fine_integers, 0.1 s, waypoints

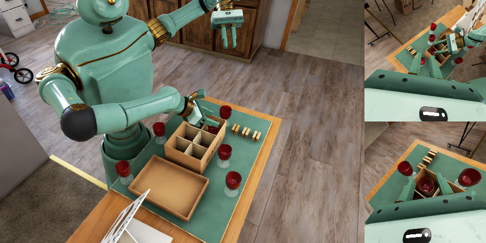R 524 87 135, 45 64 -62, 81 -58 -1, 53. L 466 267 345, 54 -54 -64, -71 -71 0, 20. Base. Camera 868 -468 759, -48 53 -70, 77 64 -4
52418,8741,13548,-22370,-11483,-10769,5317,46575,26689,34485,23916,-9877,11145,2026,0,0,0

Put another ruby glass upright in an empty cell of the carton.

54893,6346,16016,-22464,-11406,-10709,6617,46636,26710,34525,23979,-9858,11114,2026,10,-1,6
